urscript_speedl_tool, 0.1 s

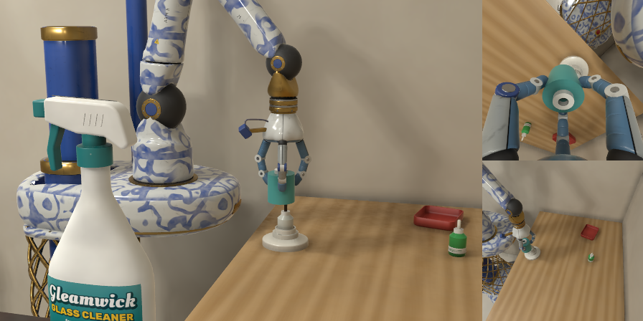R 88 326 1319, 0 100 1, 8 -1 100, 50, tips 0 -33 146, 29 20 146, -26 16 145. Base. Camera 1285, 0 21 98, 100 0 0

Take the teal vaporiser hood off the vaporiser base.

speedl(in_tool([0.031, -0.164, 0.125, 0.00, 0.00, 0.00]), a=5)
rq_move(192)
set_thumb([0.000, 0.000, 0.000])
set_index([0.000, 0.000, 0.000])
set_middle([0.000, 0.000, 0.000])
set_base([0.000, 0.000, 0.00])
